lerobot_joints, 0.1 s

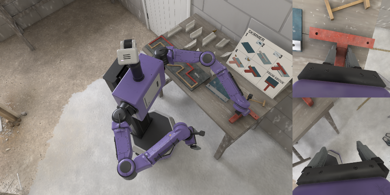R joints 96 56 86 125 55 80 15, 478 -117 982, 36 25 -90, 57 -82 0, 94. L joints 100 18 53 59 71 85 81, 659 235 874, 14 31 -94, 91 -41 0, 33. Torso joints 743. Base. Camera 577 -523 2266, -35 36 -87, 86 49 -14
{"right_j1.pos": 96.2, "right_j2.pos": 56.1, "right_j3.pos": 85.6, "right_j4.pos": 125.4, "right_j5.pos": 54.8, "right_j6.pos": 80.0, "right_j7.pos": 15.0, "right_grip.pos": 100, "left_j1.pos": 99.6, "left_j2.pos": 18.4, "left_j3.pos": 53.3, "left_j4.pos": 59.4, "left_j5.pos": 71.3, "left_j6.pos": 84.6, "left_j7.pos": 81.4, "left_grip.pos": 35, "t1.pos": 742.8, "forward.pos": 0.0, "left.pos": 0.0, "turn_left.pos": 0.0}

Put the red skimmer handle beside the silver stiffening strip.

{"right_j1.pos": 96.3, "right_j2.pos": 56.2, "right_j3.pos": 85.6, "right_j4.pos": 125.6, "right_j5.pos": 54.7, "right_j6.pos": 80.0, "right_j7.pos": 15.1, "right_grip.pos": 100, "left_j1.pos": 105.8, "left_j2.pos": 21.4, "left_j3.pos": 53.0, "left_j4.pos": 65.5, "left_j5.pos": 71.4, "left_j6.pos": 88.2, "left_j7.pos": 80.7, "left_grip.pos": 25, "t1.pos": 742.9, "forward.pos": 0.0, "left.pos": 0.0, "turn_left.pos": 0.0}
